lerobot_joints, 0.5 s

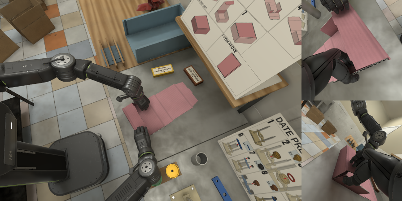R joints 64 36 -68 65 126 -63 -89, 588 -116 883, 14 38 -91, -10 92 37, 42, tips 13 10 104, 18 68 105, 3 62 104, -10 70 103, -23 70 92. L joints 76 8 -83 47 77 -72 -27, 624 63 841, -12 43 -89, -43 79 44, 27, tips 12 -18 104, 17 -56 104, 3 -60 104, -11 -59 102, -23 -60 92. Torso joints 688. Base. Camera 601 -276 1641, 11 39 -92, 95 -31 -2
{"right_j1.pos": 63.7, "right_j2.pos": 36.5, "right_j3.pos": -68.2, "right_j4.pos": 65.2, "right_j5.pos": 126.5, "right_j6.pos": -63.0, "right_j7.pos": -89.1, "right_grip.pos": 52, "right_thumb_x.pos": 12.5, "right_thumb_y.pos": 10.2, "right_thumb_z.pos": 104.3, "right_index_x.pos": 17.7, "right_index_y.pos": 68.2, "right_index_z.pos": 105.3, "right_middle_x.pos": 3.3, "right_middle_y.pos": 61.5, "right_middle_z.pos": 103.8, "right_ring_x.pos": -10.3, "right_ring_y.pos": 69.8, "right_ring_z.pos": 102.7, "right_little_x.pos": -23.4, "right_little_y.pos": 70.4, "right_little_z.pos": 91.5, "left_j1.pos": 76.0, "left_j2.pos": 8.3, "left_j3.pos": -82.5, "left_j4.pos": 46.6, "left_j5.pos": 76.6, "left_j6.pos": -72.4, "left_j7.pos": -26.6, "left_grip.pos": 34, "left_thumb_x.pos": 12.3, "left_thumb_y.pos": -17.7, "left_thumb_z.pos": 103.6, "left_index_x.pos": 17.1, "left_index_y.pos": -55.7, "left_index_z.pos": 104.0, "left_middle_x.pos": 3.4, "left_middle_y.pos": -59.6, "left_middle_z.pos": 103.8, "left_ring_x.pos": -10.8, "left_ring_y.pos": -58.7, "left_ring_z.pos": 101.9, "left_little_x.pos": -23.1, "left_little_y.pos": -60.3, "left_little_z.pos": 91.9, "t1.pos": 688.4, "forward.pos": 0.0, "left.pos": 0.0, "turn_left.pos": 0.0}

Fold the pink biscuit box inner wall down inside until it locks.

{"right_j1.pos": 63.4, "right_j2.pos": 35.6, "right_j3.pos": -68.8, "right_j4.pos": 66.7, "right_j5.pos": 125.1, "right_j6.pos": -61.1, "right_j7.pos": -87.3, "right_grip.pos": 58, "right_thumb_x.pos": 12.5, "right_thumb_y.pos": 10.3, "right_thumb_z.pos": 104.3, "right_index_x.pos": 17.7, "right_index_y.pos": 67.9, "right_index_z.pos": 105.3, "right_middle_x.pos": 2.5, "right_middle_y.pos": 71.1, "right_middle_z.pos": 106.3, "right_ring_x.pos": -11.0, "right_ring_y.pos": 70.4, "right_ring_z.pos": 102.6, "right_little_x.pos": -23.3, "right_little_y.pos": 70.2, "right_little_z.pos": 91.3, "left_j1.pos": 75.7, "left_j2.pos": 7.9, "left_j3.pos": -82.9, "left_j4.pos": 45.7, "left_j5.pos": 76.5, "left_j6.pos": -72.5, "left_j7.pos": -27.0, "left_grip.pos": 42, "left_thumb_x.pos": 12.7, "left_thumb_y.pos": -14.6, "left_thumb_z.pos": 104.2, "left_index_x.pos": 17.1, "left_index_y.pos": -60.6, "left_index_z.pos": 105.0, "left_middle_x.pos": 3.4, "left_middle_y.pos": -61.9, "left_middle_z.pos": 104.7, "left_ring_x.pos": -10.8, "left_ring_y.pos": -56.4, "left_ring_z.pos": 101.9, "left_little_x.pos": -23.0, "left_little_y.pos": -58.5, "left_little_z.pos": 91.8, "t1.pos": 687.9, "forward.pos": 0.0, "left.pos": 0.1, "turn_left.pos": 0.0}
